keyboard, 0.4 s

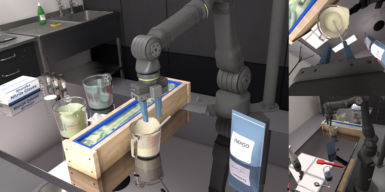R -10 487 881, 1 100 -3, 84 0 54, 40. Camera 656, -3 43 90, 100 7 0

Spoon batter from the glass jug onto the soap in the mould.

> d17 r4 w7 q17
